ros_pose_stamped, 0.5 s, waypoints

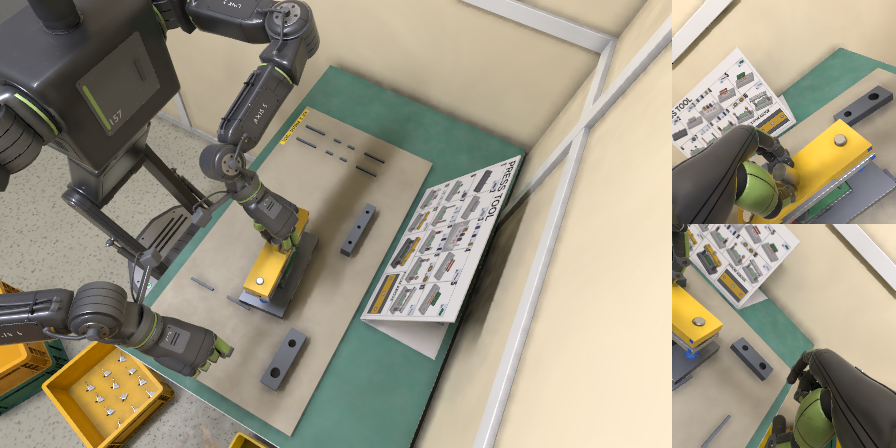R 480 -332 182, 0 0 -100, 98 21 0, 26, tips 16 19 107, 17 75 108, 6 44 74, -10 40 66, -21 39 59. L 484 -79 165, 2 -1 -100, -100 -1 -2, 15, tips 15 -31 124, 24 -62 125, 7 -61 126, -10 -43 56, -22 -42 51. Base. Camera 719 -380 972, -16 44 -88, 89 46 7
right_pose: {position: {x: 0.4805, y: -0.3325, z: 0.1816}, orientation: {x: 0.630, y: 0.776, z: -0.001, w: 0.000}}
right_gripper: {position: 0.0259}
right_thumb: {thumb_x: 0.0159, thumb_y: 0.0186, thumb_z: 0.1065}
right_index: {index_x: 0.0165, index_y: 0.0755, index_z: 0.1076}
right_middle: {middle_x: 0.0062, middle_y: 0.0436, middle_z: 0.0740}
right_ring: {ring_x: -0.0099, ring_y: 0.0401, ring_z: 0.0659}
right_little: {little_x: -0.0212, little_y: 0.0390, little_z: 0.0593}
left_pose: {position: {x: 0.4844, y: -0.0786, z: 0.1647}, orientation: {x: -0.709, y: 0.705, z: -0.012, w: 0.005}}
left_gripper: {position: 0.0155}
left_thumb: {thumb_x: 0.0146, thumb_y: -0.0309, thumb_z: 0.1238}
left_index: {index_x: 0.0235, index_y: -0.0622, index_z: 0.1250}
left_middle: {middle_x: 0.0066, middle_y: -0.0606, middle_z: 0.1259}
left_ring: {ring_x: -0.0103, ring_y: -0.0429, ring_z: 0.0563}
left_little: {little_x: -0.0218, little_y: -0.0420, little_z: 0.0512}
base: {forward: 0.0000, left: 0.0000, turn_left: 0.000}

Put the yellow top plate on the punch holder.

right_pose: {position: {x: 0.4804, y: -0.3319, z: 0.1818}, orientation: {x: 0.633, y: 0.774, z: -0.002, w: 0.001}}
right_thumb: {thumb_x: 0.0159, thumb_y: 0.0187, thumb_z: 0.1065}
right_index: {index_x: 0.0163, index_y: 0.0757, index_z: 0.1075}
right_middle: {middle_x: 0.0062, middle_y: 0.0437, middle_z: 0.0741}
right_ring: {ring_x: -0.0099, ring_y: 0.0402, ring_z: 0.0651}
right_little: {little_x: -0.0207, little_y: 0.0390, little_z: 0.0586}
left_pose: {position: {x: 0.4840, y: -0.0788, z: 0.1593}, orientation: {x: -0.706, y: 0.708, z: -0.012, w: 0.002}}
left_gripper: {position: 0.0012}
left_thumb: {thumb_x: 0.0166, thumb_y: -0.0515, thumb_z: 0.1168}
left_index: {index_x: 0.0218, index_y: -0.0519, index_z: 0.1216}
left_middle: {middle_x: 0.0058, middle_y: -0.0502, middle_z: 0.1207}
left_ring: {ring_x: -0.0106, ring_y: -0.0424, ring_z: 0.0562}
left_little: {little_x: -0.0213, little_y: -0.0416, little_z: 0.0514}
base: {forward: 0.0001, left: -0.0001, turn_left: 0.000}
